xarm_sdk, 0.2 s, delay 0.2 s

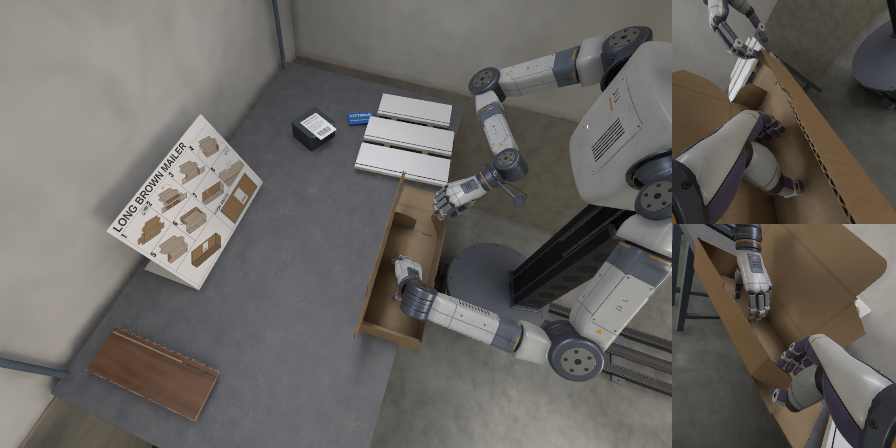R 391 78 82, 18 9 -98, 87 44 21, 31, tips 15 24 124, 22 71 126, 4 70 126, -12 71 122, -28 73 110. L 502 294 17, 26 -5 -96, 14 99 -2, 79, tips 14 1 124, 20 -95 125, 4 -93 125, -13 -95 121, -27 -94 107. Base. Camera 611 689 982, 10 -49 -86, -98 -19 0
right.set_servo_cartesian([391.3, 78.4, 81.6, 168.2, -0.2, 116.7])
right.set_gripper_position(278)
right.move_thumb(15.2, 23.9, 124.1)
right.move_index(21.7, 70.5, 125.5)
right.move_middle(4.1, 70.1, 125.5)
right.move_ring(-12.2, 70.5, 121.9)
right.move_little(-27.8, 72.6, 109.5)
left.set_servo_cartesian([501.9, 294.0, 17.1, -179.0, 15.5, 172.5])
left.set_gripper_position(703)
left.move_thumb(14.2, 0.6, 124.2)
left.move_index(20.0, -95.0, 125.1)
left.move_middle(4.1, -92.6, 125.1)
left.move_ring(-12.7, -94.5, 121.5)
left.move_little(-27.4, -94.1, 107.4)
base.move(0.0, 0.0, 0.0)

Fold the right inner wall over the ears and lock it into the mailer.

right.set_servo_cartesian([363.8, 7.0, 80.8, 146.5, -0.9, 120.9])
right.set_gripper_position(303)
right.move_thumb(15.2, 22.1, 124.1)
right.move_index(20.6, 71.0, 125.4)
right.move_middle(4.1, 71.8, 125.5)
right.move_ring(-12.2, 72.2, 121.9)
right.move_little(-27.8, 72.8, 109.5)
left.set_servo_cartesian([502.1, 293.3, 7.2, -179.7, 15.2, 172.3])
left.set_gripper_position(679)
left.move_thumb(15.2, -1.4, 124.2)
left.move_index(21.1, -93.7, 125.3)
left.move_middle(4.1, -93.5, 125.1)
left.move_ring(-12.6, -94.7, 121.5)
left.move_little(-28.1, -96.2, 107.1)
base.move(0.0, 0.1, 0.0)
